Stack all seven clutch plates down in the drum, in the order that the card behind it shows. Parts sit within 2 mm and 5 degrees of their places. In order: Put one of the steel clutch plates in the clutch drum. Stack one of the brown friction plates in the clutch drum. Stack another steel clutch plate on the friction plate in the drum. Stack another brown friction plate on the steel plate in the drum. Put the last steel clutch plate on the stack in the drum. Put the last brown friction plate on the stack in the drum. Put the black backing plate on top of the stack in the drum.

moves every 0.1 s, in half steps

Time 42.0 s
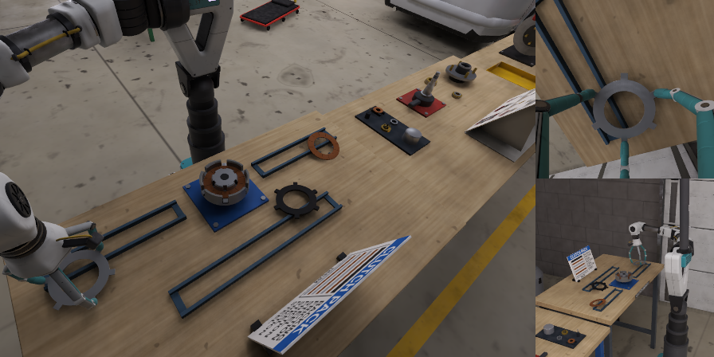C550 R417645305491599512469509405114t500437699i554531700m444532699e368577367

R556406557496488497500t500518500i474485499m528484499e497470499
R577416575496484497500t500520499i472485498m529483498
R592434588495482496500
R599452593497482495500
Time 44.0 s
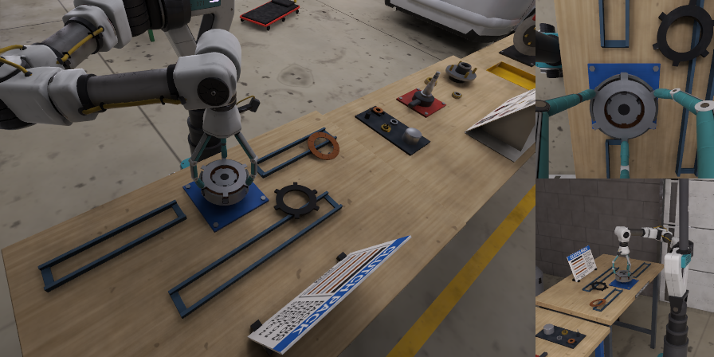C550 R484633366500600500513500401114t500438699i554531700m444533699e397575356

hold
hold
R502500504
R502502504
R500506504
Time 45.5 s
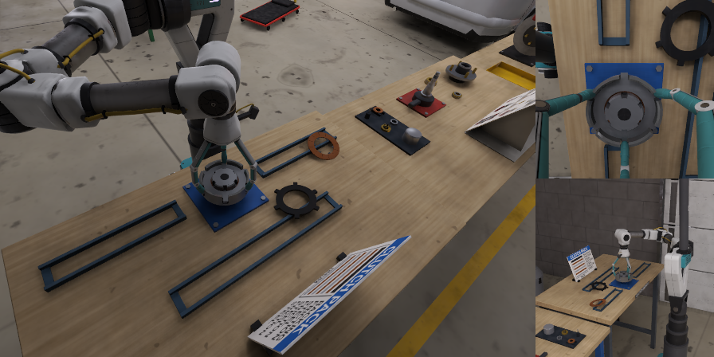C550 R484638366500600500513500401114t500438699i554531700m444533699e397578356

Rt500517500i475486499m527485499
Rt500507501i488493501m514492501
R502496504t500496500i502501500m500500501
Rt500492500i507505500m495503500
Rt500491500i508506500m494504500
R499498503i506504499m493504499
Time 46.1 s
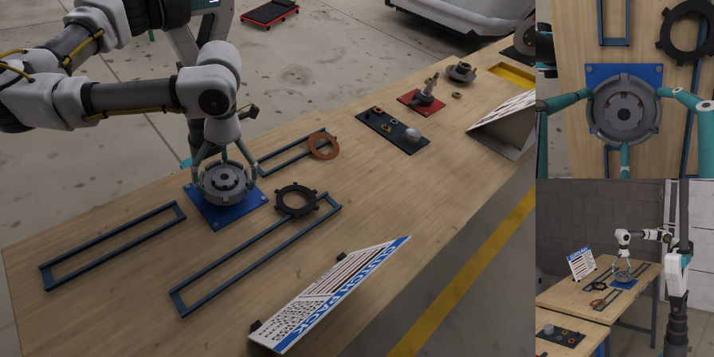C550 R484638366500600500513500401123t500432699i559534700m442534700e397577356

Rt500499500i501501499m497501499
Rm500500499
Rm501499500
R502494504t500502500i497498500m503498500
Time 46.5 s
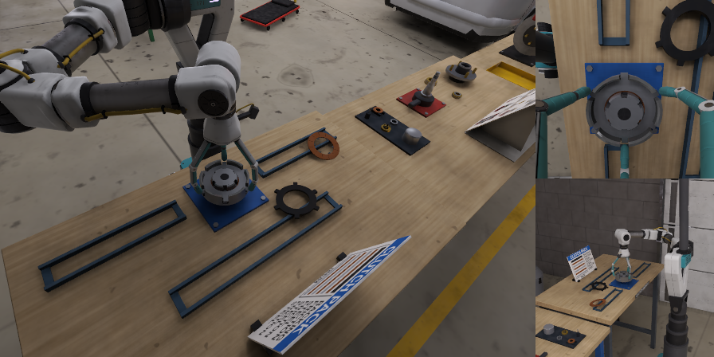C550 R484638366500600500513500401130t500429700i561536699m438536699e397578356

R503472505t500508500i492495501m508496501
R511450508t500512500i489493500m512494500
R539442527503496501500t500501500i498498500m503499500
R572450548504492503500t500507500i491495500m510494500e582478489
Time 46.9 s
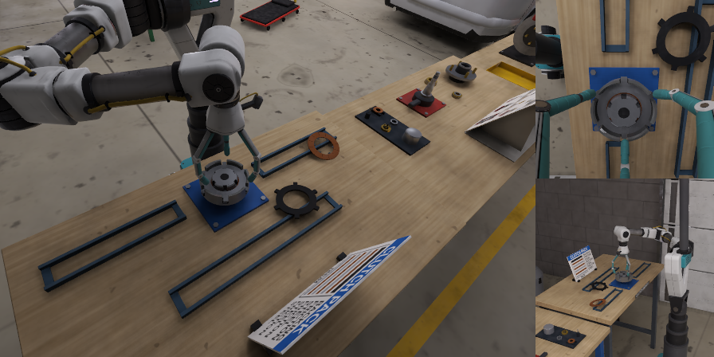C550 R487631368500600501514501401111t500437700i553530699m447531699e400575355

R598468564506486504500t500503500i498499500m502498500e617482492
R612482573507484505500t500505500i498499500m502498500e626488496
R614492574509482504500
R614496574509482504500
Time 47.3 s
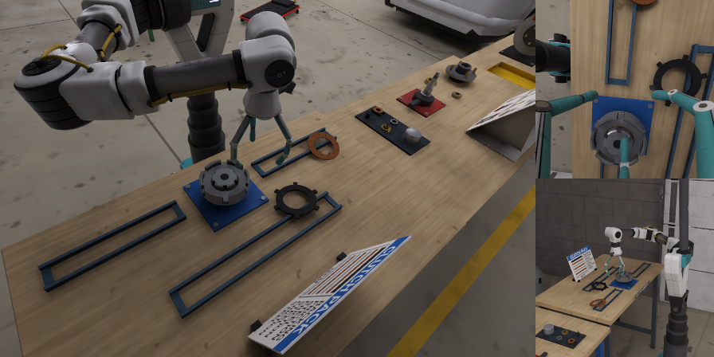C550 R506628380497600505523506403102t500442700i550529700m450528699e421573354

R614500574509480504500
R614502574509480504500
R614504577511478503500
R613506575511478503500
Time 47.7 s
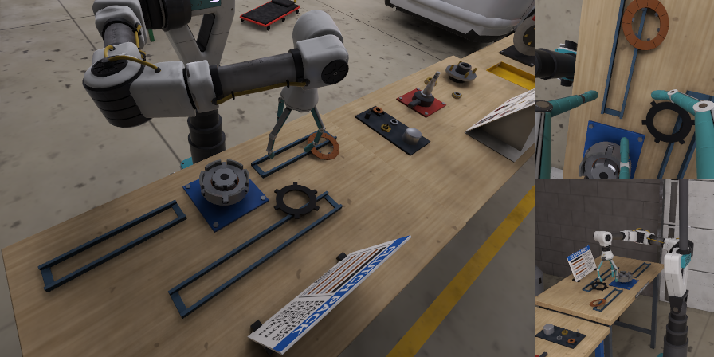C550 R525629392493599511534512407102t500442700i550529700m450528699e444573359

R613510575510478502500
R614512574510480502500
R614518574508482503500
R612526573508482503500
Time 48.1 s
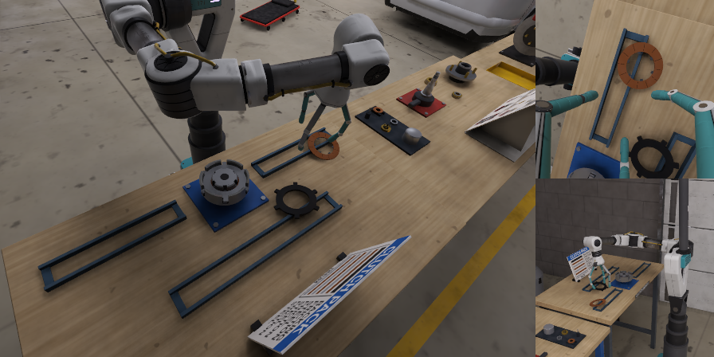C550 R544631405489598516545519413102t500442700i550529700m450528699e465574368

R605542568508482503500
R592554561507484501500
R565560543504490500500
R536556526502494499500
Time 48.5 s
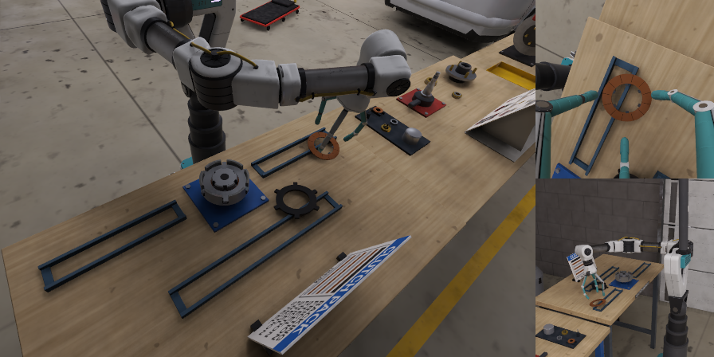C550 R559640414485597519551523417102t500442700i550529700m450528699e481578381

R515538512
hold
hold
hold
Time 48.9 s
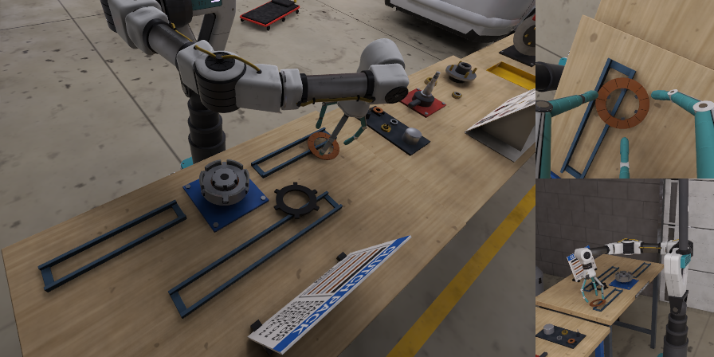C550 R560644415486597518552523418102t500442700i550529700m450528699e483580383

hold
R496506506
R492516511500498500500
R491526514
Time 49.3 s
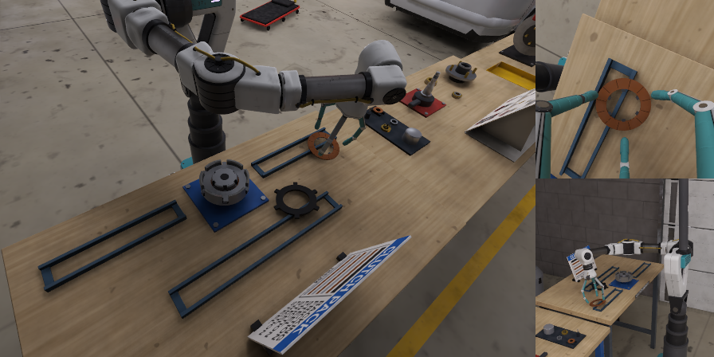C550 R559646415486597518553523418102t500442700i550529700m450528699e482581382

R492528511
R494524510
R495518507
R498512505
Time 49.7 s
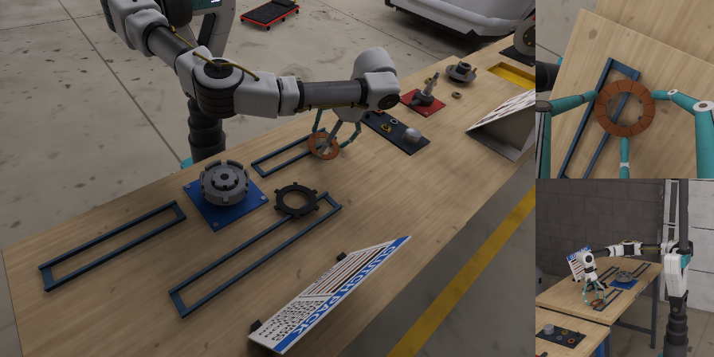C550 R558650417486597518553523418102t500442700i550529699m450528699e482583382

hold
hold
Rt500503500i495497500m505498500
Rt500508500i490494500m511494500
hold
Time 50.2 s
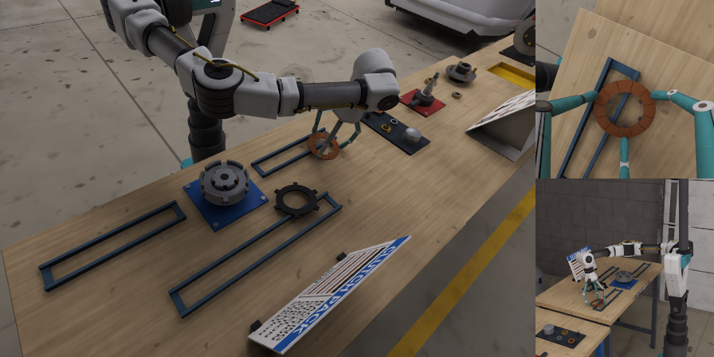C550 R558650417486597518553523418097t500445700i547527699m453526699e482584382

Rt500508500i490495500m510495500
Rt500507500i490495500m510495500
Rt500507499i489494499m512494499
R498502505500500500500t500508499i487493499m513493499
Rt500509499i486492499m515492499
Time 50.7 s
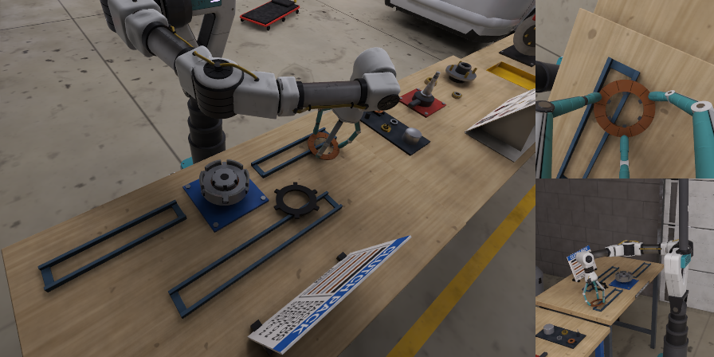C550 R558650416486597518553523418092t500449699i546526699m454526699e482584382

Rt500510500i484491499m517491499
R499492503t500512499i483490498m518490498
R497472504t500513499i481489498m520489498
R486444494499504498500t500514499i479489498m521488498
R465416480496508497500t500515498i478488497m523487497
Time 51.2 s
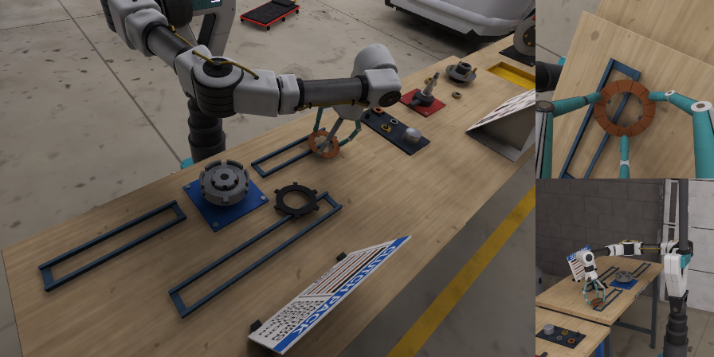C550 R557646416486597518553523418092t500449699i546526699m454526699e481582381

R438410462495512498500t500517498i476487497m524486497
R416420446492514497500t500518498i475486496m526486496
R400438437492518497500t500519498i473485496m527484496
R390454431492520497500t500520498i472484496m528484496
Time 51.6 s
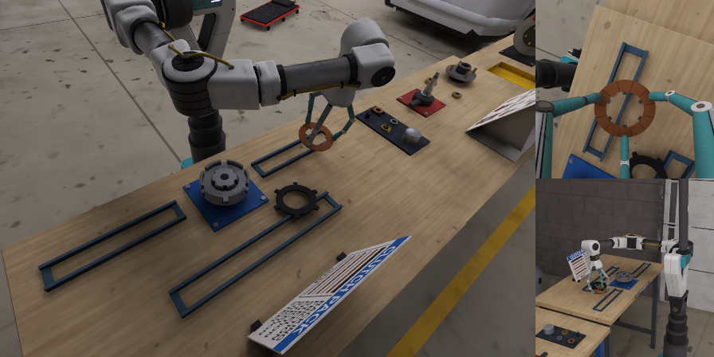C550 R545633408490598515546518413091t500449699i546526699m454526699e468575370

R386466428492520497500e379472434
R384474427489520497500e371462441
R384482427489520497500e368468449
R383488430490522498500e368480458
